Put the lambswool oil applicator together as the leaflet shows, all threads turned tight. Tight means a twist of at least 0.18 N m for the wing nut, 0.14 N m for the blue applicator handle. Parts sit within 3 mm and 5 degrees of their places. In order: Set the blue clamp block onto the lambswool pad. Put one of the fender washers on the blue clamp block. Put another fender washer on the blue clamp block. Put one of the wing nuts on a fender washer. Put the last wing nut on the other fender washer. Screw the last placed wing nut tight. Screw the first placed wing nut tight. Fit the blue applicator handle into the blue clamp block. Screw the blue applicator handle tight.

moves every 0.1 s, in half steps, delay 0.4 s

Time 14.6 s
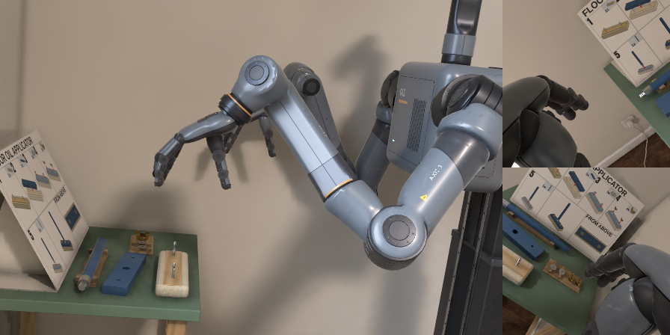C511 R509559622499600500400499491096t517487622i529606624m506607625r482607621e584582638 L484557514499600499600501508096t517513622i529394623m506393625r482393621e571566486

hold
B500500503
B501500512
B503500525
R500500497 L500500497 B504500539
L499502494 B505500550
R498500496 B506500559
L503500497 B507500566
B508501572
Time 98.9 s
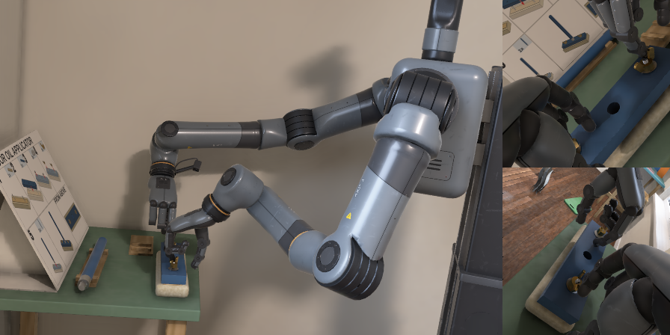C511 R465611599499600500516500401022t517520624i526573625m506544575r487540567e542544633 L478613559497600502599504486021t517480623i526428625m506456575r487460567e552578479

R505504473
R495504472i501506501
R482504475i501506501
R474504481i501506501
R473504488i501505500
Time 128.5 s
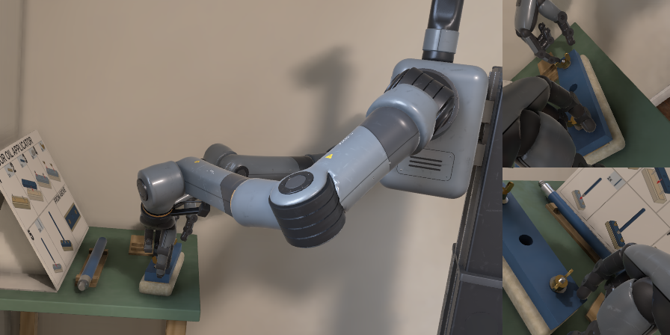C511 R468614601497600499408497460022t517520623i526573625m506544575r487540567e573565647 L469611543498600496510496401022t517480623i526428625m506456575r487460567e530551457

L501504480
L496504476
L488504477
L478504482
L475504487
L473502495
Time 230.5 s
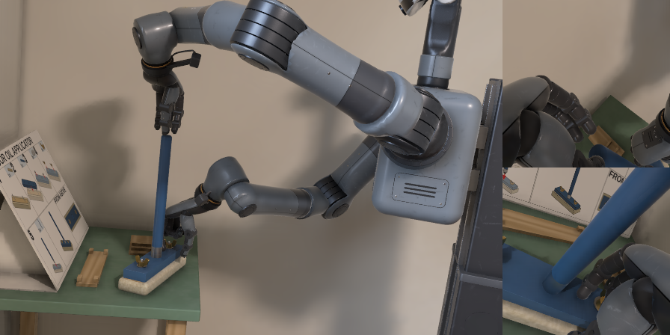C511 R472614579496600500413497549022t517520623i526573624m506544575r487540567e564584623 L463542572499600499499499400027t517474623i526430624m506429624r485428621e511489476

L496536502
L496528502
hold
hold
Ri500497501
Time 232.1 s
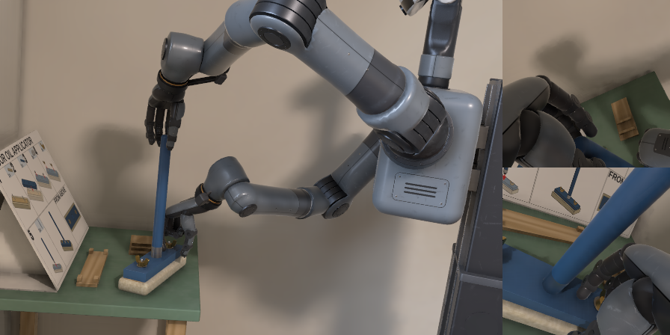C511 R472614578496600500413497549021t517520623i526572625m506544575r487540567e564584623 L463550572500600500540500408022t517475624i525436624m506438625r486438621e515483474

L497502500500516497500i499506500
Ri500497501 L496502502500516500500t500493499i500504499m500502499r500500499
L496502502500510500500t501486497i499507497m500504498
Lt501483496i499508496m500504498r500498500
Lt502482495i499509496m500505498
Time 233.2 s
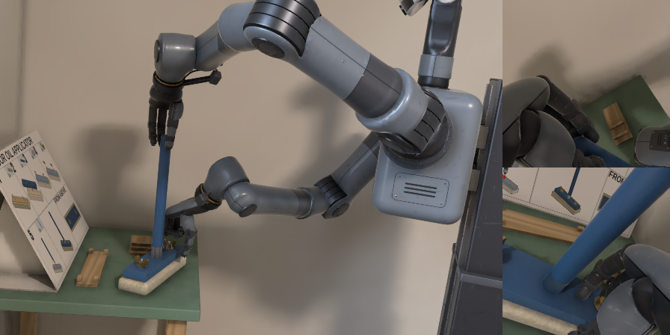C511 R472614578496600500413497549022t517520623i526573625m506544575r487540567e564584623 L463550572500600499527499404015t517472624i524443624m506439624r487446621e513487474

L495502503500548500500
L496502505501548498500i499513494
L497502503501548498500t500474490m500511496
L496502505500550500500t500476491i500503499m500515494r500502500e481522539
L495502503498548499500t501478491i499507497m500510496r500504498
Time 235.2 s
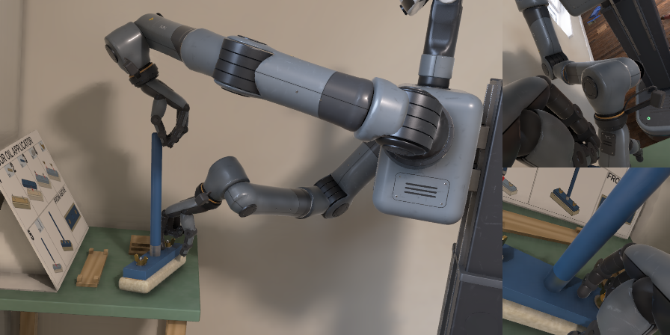C511 R472613579495600500413496549022t517520623i526575625m506544575r487540567e564584623 L464549571499600501404499471000t517458621i524450624m506452622r487451619e501505507

Ri499488498 L495504503t499501499i500501500m500498501r500497501
Ri499488499 Lt499503500i500499500m500497501
Lt499503500m500498501
L496502502
Ri499487498 Li500501500r500499500
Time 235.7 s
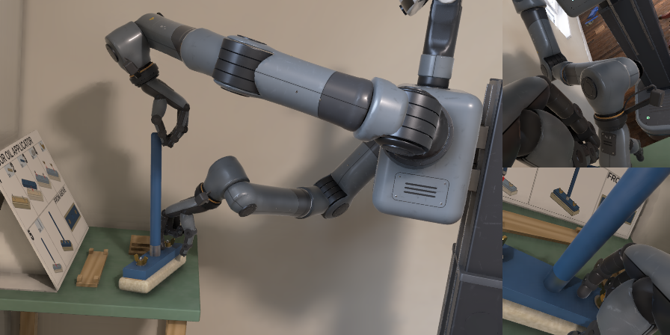C511 R472613579496600500413496549022t517520623i526574625m506544575r487540567e564584623 L463549571499600501404499471000t517459622i524449624m506451623r487449620e501505507

L494504501500500500500
L496504502t499501501
R507530501 Lr500499500
Ri499487497 Lt499503501i500499500m500498500r500497501
L493506502498500499500t499511501i501490501m500489500r499490501
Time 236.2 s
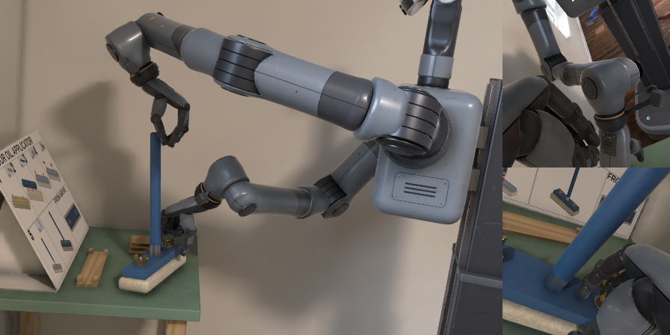C511 R472613579495600500413496549022t517520623i526574625m506544575r487540567e564584623 L464549571499600501404499471000t517460621i524448625m506449624r487447620e501505507

R507530498i499486497 Lt499519502i502480501m500484501r499484501
L494506501t499522501i502479500m500483500r498482500
Lt499520501m500487500
Lt498515500m500491500
R508528499 Lt498511500i500499500
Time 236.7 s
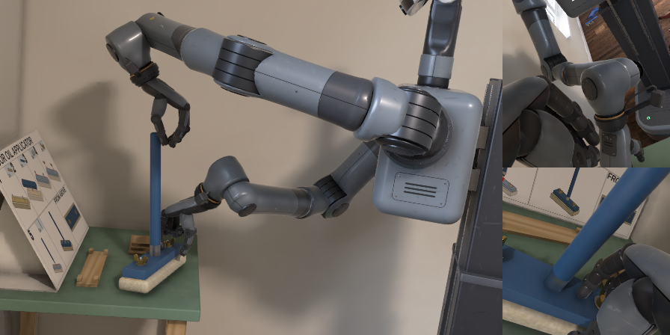C511 R471613579495600500413496549022t517520623i526574625m506544575r487540567e564584623 L464549571499600501404499471010t517466622i525438626m506439625r486437621e501505507

Ri499486498 Lt497508500m500498500
Lt499499501
R506522499i500497500 Lt500495501
R507524498i500500501 Lt500494500
Ri500502501
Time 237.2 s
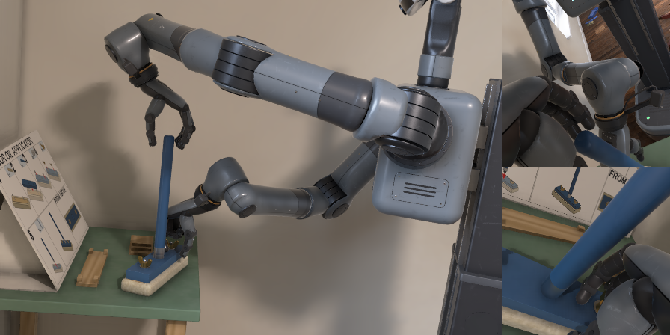C511 R472614579497600500413497549017t517520623i525564623m506544575r487540567e564584623 L463549571499600501404499471046t517487623i526425625m506425625r485425621e501505507

Ri500503501
Ri500504502
Ri500506502 L497492500
Ri501507502 L497476500
Ri501508502 L494464501
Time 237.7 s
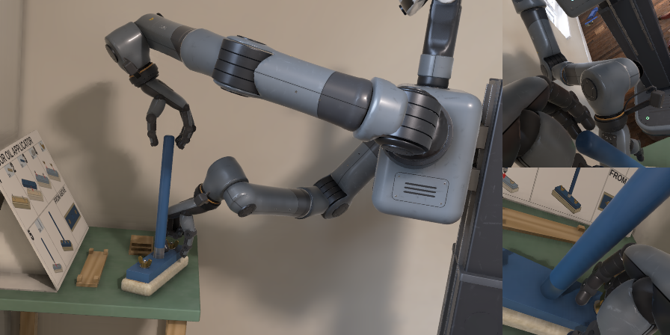C511 R472614578497600500413497549017t517520623i525565623m506544575r487540567e564584623 L463549571499600501404499471040t517482623i526425625m506425625r485425621e501505507

Ri501510502 L494462501
Ri501510502 L494470501
Ri501511502
Ri501512502 L494500501
Ri501513502
Ri501514502
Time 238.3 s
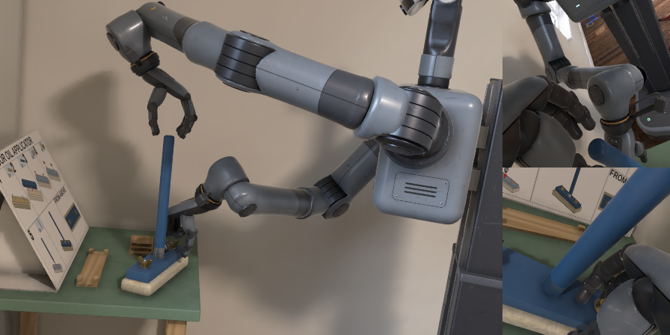C511 R472614578497600500413497549018t517520623i525567624m506544575r487540567e564584623 L464541571499600501404499471040t517482623i526425625m506425625r485425621e502502508

Ri501515503
Ri501515503
Ri501516502 L492504501
Ri501517502
Ri502518502
hold
Ri502519501
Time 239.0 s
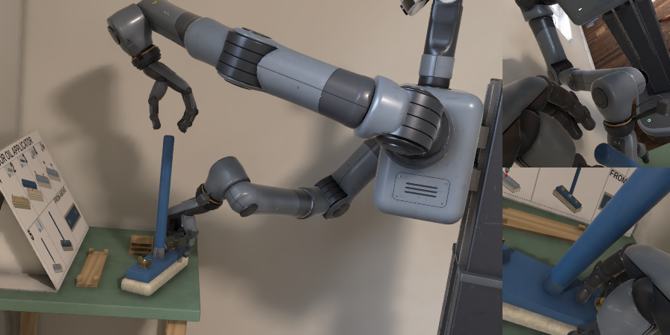C511 R473614578497600500413497549019t517520623i525569625m506544575r487540567e565584623 L464540571499600501404499471040t517482623i526425625m506425625r485425621e502502509

Ri502519501 L493506502498496499500t500498500i500503500m500503500r500503500
Ri502520501 L492508504498480499500t500497500m500501500
L490512502500462497500t501487498i499508498m500504499e499494460
Ri502519501 L490512502501446498500t501500500i500502500m500501500e500490440
L490510502500438500500t501493499i500505499m500504499e504490430
L493512502501434498500t500504501i500497501m500500501e506488427
L492512504501434498500e512486429
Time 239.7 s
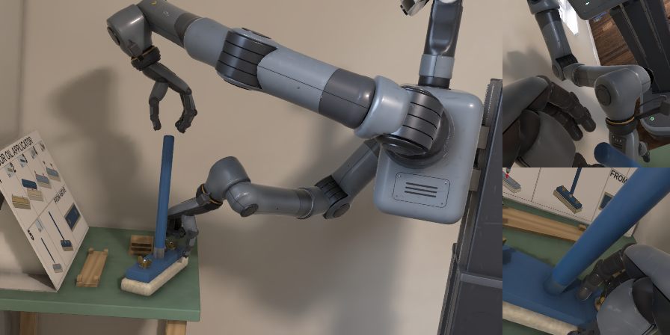C511 R473614578497600500412497548021t517520623i526572625m506544575r487540567e565584623 L464541571499600500409499458032t517477623i526429625m506427625r485428621e501501505

L492512504501434498500m500499500e517482433
L493512502501436498500i500499500e520480439
Ri501515501 L493516502501438498500e521478447
L492522504501446498500
L492532504500468500500
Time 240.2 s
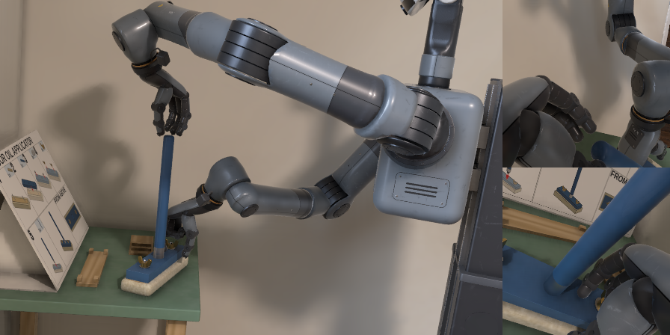C511 R473614578497600500412497548022t517520623i526574625m506544575r487540567e565584623 L463543572500600500449500414032t517477624i526429625m506428625r485428621e504498487

L493538502
Ri501514501 L490528502
Ri501513501
L493504502
hold
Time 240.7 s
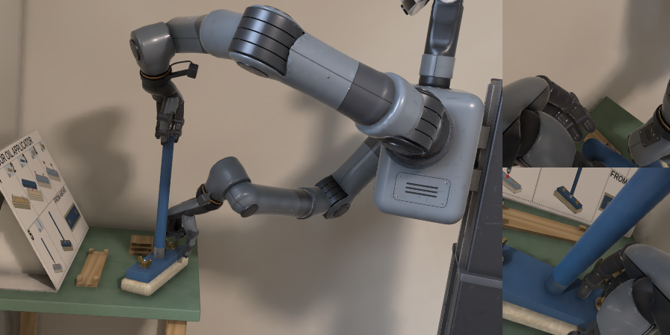C511 R473614578497600500412497548023t517520623i526575625m506544575r487540567e565584623 L463549572500600500484500401033t517478624i526429625m506429624r485428621e507495478

Lt500497500i500504500m500502500r500503500
Ri501512502 Lt500495500i499506500m500504500r500505500
Lt500498500m500504500r500505500
Lt500501500i499506500m500504501r500505500
R498528506i501512501 Lt500501500i499506500m500504501r500505500
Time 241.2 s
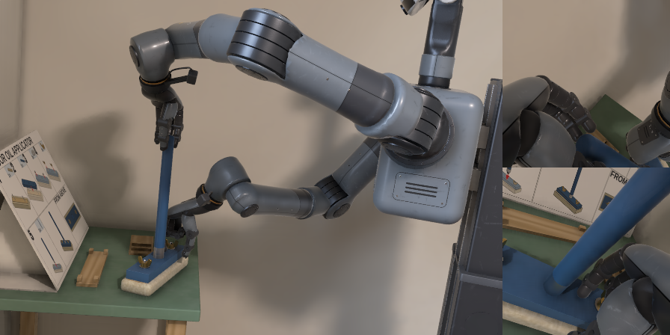C511 R473614578496600500412497548022t517520623i526574625m506544575r487540567e565584623 L463550572500600501484501401032t517478624i526429625m506429624r485429621e507496478

Li499506500m500505500r500505500
Li499506500m500506500r500505500
Ri501512500 L493506502500502497500i499506500m500506500r500505500
L493506502500504497500i500502500m500506500r500505500
Ri501511500 L492506501500508500500i500501499m500506500r500505500
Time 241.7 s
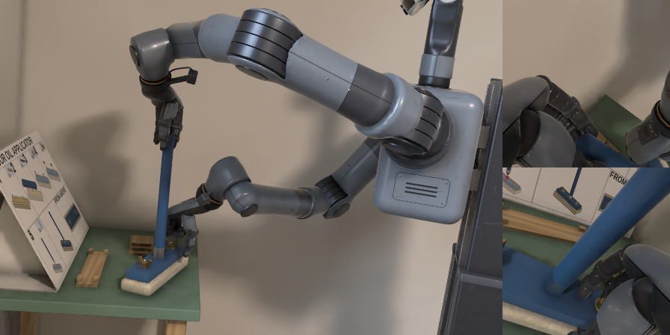C511 R473614578496600500412497548022t517520623i526573626m506544575r487540567e565584623 L463550572500600501484501401024t517478624i525439625m506436625r486437621e507496478

L493504502500512500500m500506500r500505500
L494504501500516500500t500495499i500504499m500501499r501506500
Ri501510501 L493504502500516500500t501485497i499510497m500502498r500505500
L493504502t502474493i499516494m500504497
L493504502498504499500t503467489i498520492m500507497
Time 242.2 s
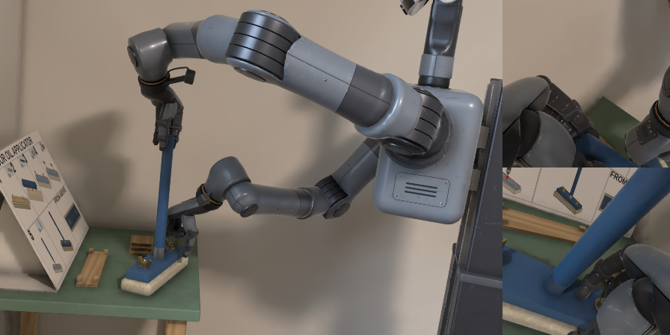C511 R473614578496600500412497548022t517520623i526574625m506544575r487540567e565584623 L463550572500600501478501402019t517478624i525441625m506445625r487445621e506497479

Ri501510501 Lt503472491i498519493m500505498
Lt503470489i498521492m500504498
Ri501509501 L495504503501504498500i498521491
L495504503501520498500
L495504503500536500500
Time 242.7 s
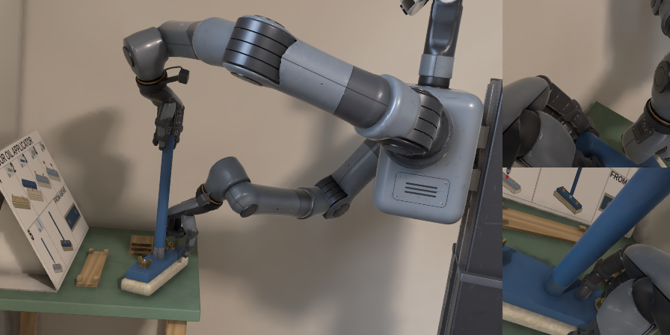C511 R473614578496600500412497548022t517520623i526574625m506544575r487540567e565584623 L463550572500600500471500404012t517474623i525440626m506449623r487449621e505498481

L496504505500546500500
Ri501509501 L496504505498548499500e486516548
L497504503498550499500
Ri501509501 L496504502498550499500t504474490i498523490
L496504499500548500500t507474491i498527490m500504500r500503500
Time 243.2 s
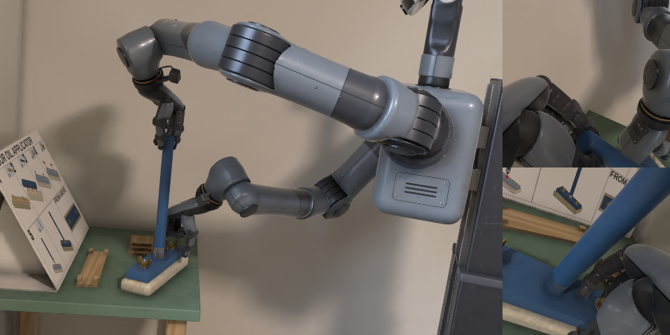C511 R473614578496600500413497548022t517520623i526573625m506544575r487540567e565584623 L463550572500600501451501413011t518472623i525439626m506450622r487449621e503501485

L495504496499546502500t507477491i498524491m500504499e496502551
L495504493497548500500
L495504491497548500500t507478492i498523491m500506498
L492506488497546500500
Ri500506501 L490504487497542500500i498520492m500508497
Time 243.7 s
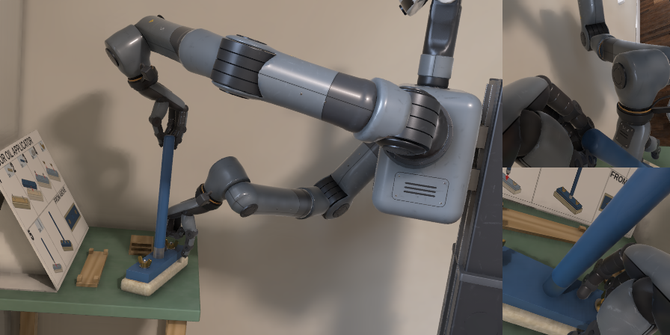C511 R472614578496600499412497548022t517520623i526573625m506544575r487540567e565584623 L463550574501600501418501443000t512462620i524444626m506452622r487452621e500505500

L490506487497528500500t506482492i498520491m500510495
Ri500503501 Lt506482492m500511495
Lt506481491
Ri500501501 L483506486499498502500
L484506484t505482492
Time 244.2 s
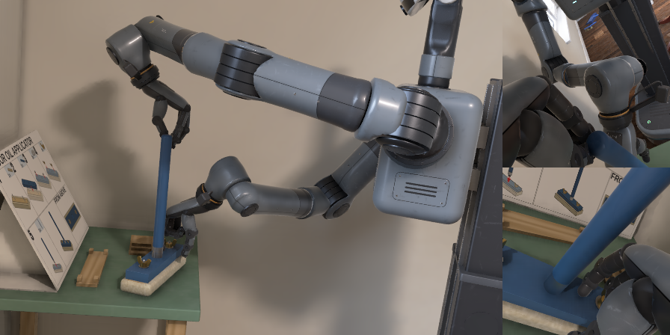C511 R472613578496600499412497547024t517520623i526577625m506544575r487540567e564584623 L464550574501600500403501478000t514457620i524451625m506450624r487452621e501507513

Ri500500501 L480508478499496502500t504491496i499506497m500503497r499494501
L476508472497494503500t503508502i501492500m500490501r499488501
Ri500500501 L478508474497486503500t501520504i501485500m500479502r498479500
Ri500500501 L481510479497474500500t501522504i502484500m500485500e498494465
L484508484498444499500t503520503i501485499m500489499r499491499e500486435
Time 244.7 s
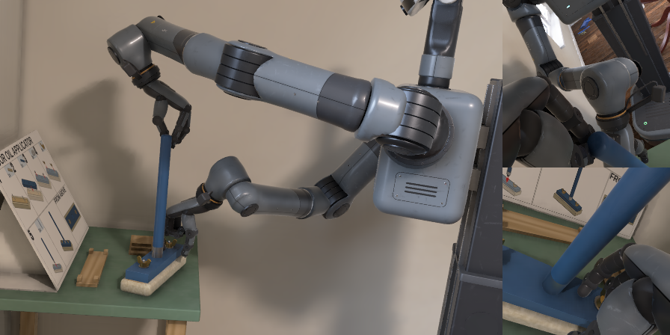C511 R472613578495600499412496548023t517520623i526575625m506544575r487540567e564584623 L464550574501600501402501478000t514457620i524450625m506450625r487451621e501507512

L489504494499414502500t503508501i501492498r500495499e504482402
L494502498499398502500t501501500i501495498m500497500e511480387
R503526503 L496502502500396500500t501498500i500501500r500498500e521472393
L495502503501396498500i500503501
L494502501501398498500t500498500i500504501e538452420
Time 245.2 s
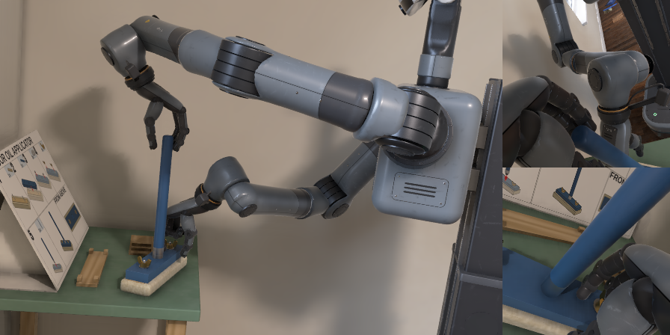C511 R472614578496600500412497548021t517520623i526572625m506544575r487540567e564584623 L461551570499600499419499442035t516480624i526427624m506430625r485431621e501504498

L494502501502400501500
L496502499502404501500
L496502499502412501500e540436476
L494502501502418501500e540428499
L494502501500422500500
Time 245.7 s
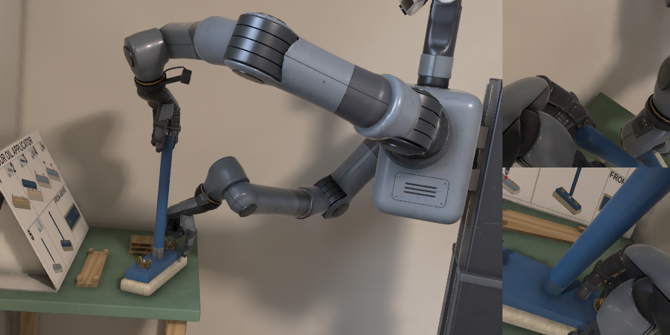C511 R472614578496600500413497548022t517520623i526573625m506544575r487540567e564584623 L461551570500600498498498400032t517478624i526429625m506429625r485429621e509494476

Ri500502500 L496502499500422500500
L496502499499422502500
L496502499500438503500
R503526503 L496502502502468501500
Ri500501501
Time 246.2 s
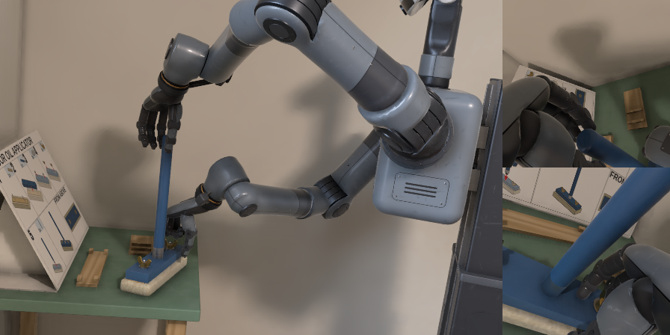C511 R472614578496600500412497548022t517520623i526573625m506544575r487540567e564584623 L461551570501600499568499426031t517477624i526429625m506429625r485429621e517478476

hold
hold
hold
hold
L497502503t500500499
hold
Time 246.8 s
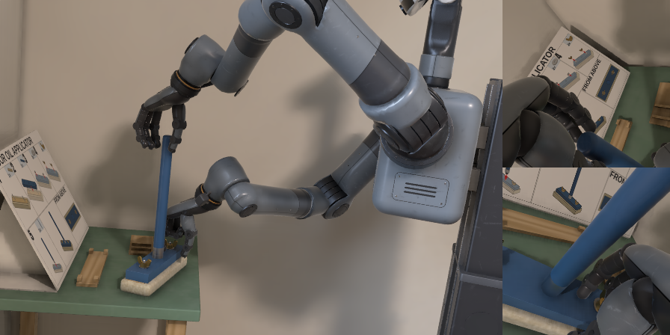C511 R472614578496600500413497548022t517520623i526573625m506544575r487540567e564584623 L461551570501600500586500448032t517477624i526429625m506429625r485429621e518475478

hold
hold
L501500508
L507500514499500502500
L504500511
Ri500500501
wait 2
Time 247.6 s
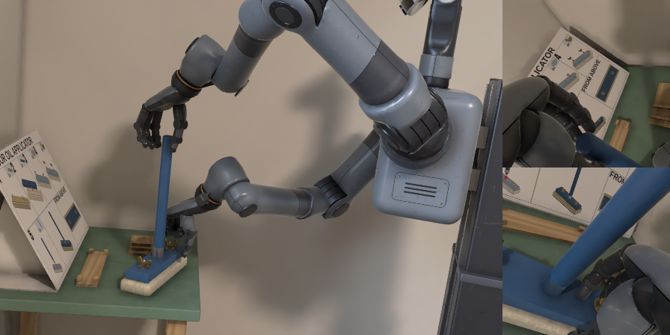C511 R472614578496600500413497548022t517520623i526573625m506544575r487540567e564584623 L462550571500600500586500448032t517478623i526429625m506429625r485429621e518475479

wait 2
Lt500496501i500505500m500505500r500505500
Ri500501500
Lt500499500i499505500m500506500r500505500
L496504502500502500500t500501500i499505500m500506500r500505500
Li499505500m500506500r500505500
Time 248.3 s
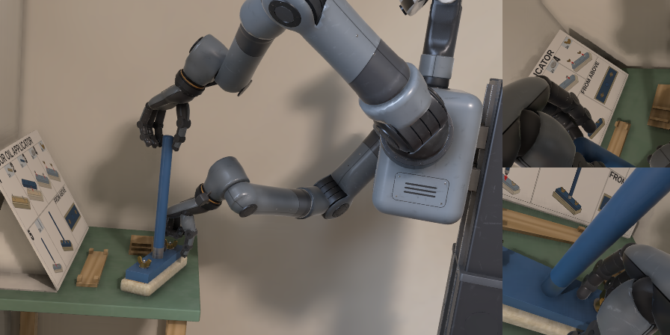C511 R472614578496600500413497548022t517520623i526573625m506544575r487540567e564584623 L463550572500600500586500448030t517477623i526430625m506430625r485430621e518475480

Lt500501500i499506500m500506500r500505500
Li499506500m500506500r500505500
L496502502500502500500i499506500m500506500r500505500
Ri500500501 L496502502500506500500i499506500m500501500r500505500
L497502500500510497500t500496500i500504500m500502499r500505500
